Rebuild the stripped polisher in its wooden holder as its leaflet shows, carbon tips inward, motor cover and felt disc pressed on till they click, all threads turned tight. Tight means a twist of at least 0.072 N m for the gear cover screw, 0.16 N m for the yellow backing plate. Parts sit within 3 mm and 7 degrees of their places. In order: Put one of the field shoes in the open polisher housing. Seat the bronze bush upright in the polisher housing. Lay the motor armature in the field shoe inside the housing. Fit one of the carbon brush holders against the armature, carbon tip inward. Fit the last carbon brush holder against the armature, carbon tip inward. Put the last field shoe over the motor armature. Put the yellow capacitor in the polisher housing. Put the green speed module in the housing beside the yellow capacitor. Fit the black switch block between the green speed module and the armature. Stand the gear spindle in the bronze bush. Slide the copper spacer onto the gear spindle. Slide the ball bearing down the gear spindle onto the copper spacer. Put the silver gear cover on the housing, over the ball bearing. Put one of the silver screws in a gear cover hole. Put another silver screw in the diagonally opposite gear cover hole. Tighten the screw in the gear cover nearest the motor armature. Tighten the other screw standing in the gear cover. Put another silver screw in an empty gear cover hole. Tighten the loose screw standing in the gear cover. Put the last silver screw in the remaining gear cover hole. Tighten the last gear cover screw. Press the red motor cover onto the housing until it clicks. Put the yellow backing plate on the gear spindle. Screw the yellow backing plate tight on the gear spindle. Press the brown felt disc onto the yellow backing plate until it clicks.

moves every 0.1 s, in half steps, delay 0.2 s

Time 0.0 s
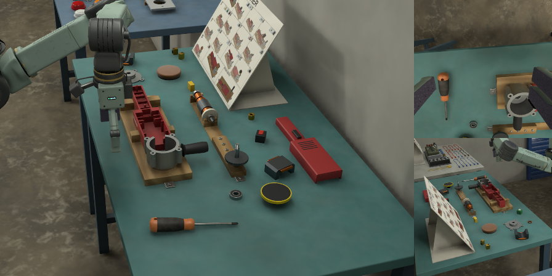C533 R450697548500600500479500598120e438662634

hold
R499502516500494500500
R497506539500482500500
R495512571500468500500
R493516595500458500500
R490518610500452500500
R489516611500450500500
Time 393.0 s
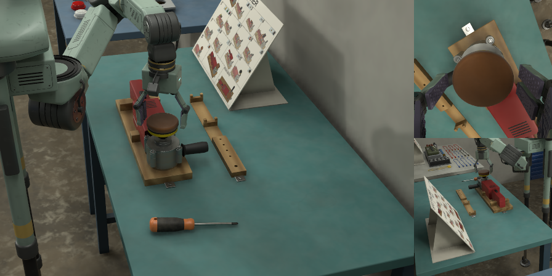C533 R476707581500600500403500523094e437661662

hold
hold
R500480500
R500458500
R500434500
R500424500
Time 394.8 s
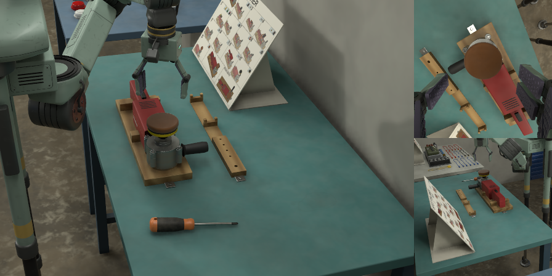C533 R476686581500600500403500523093e437654658

hold
hold
hold
hold
hold
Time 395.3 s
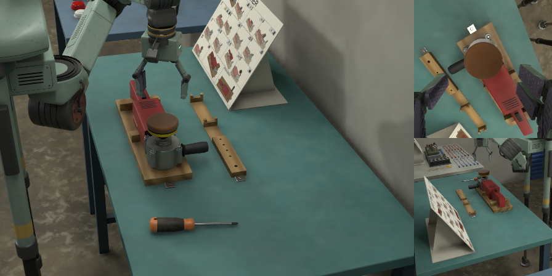C533 R476686582500600500403500523094e437654658

hold
hold
hold
hold
hold
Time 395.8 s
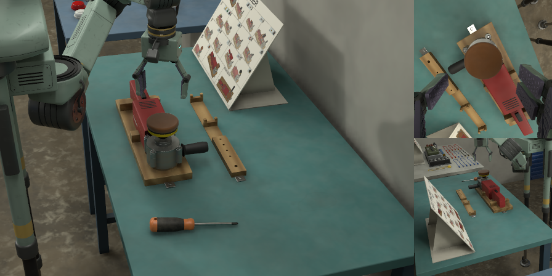C533 R476686582500600500403500523094e437654658

done
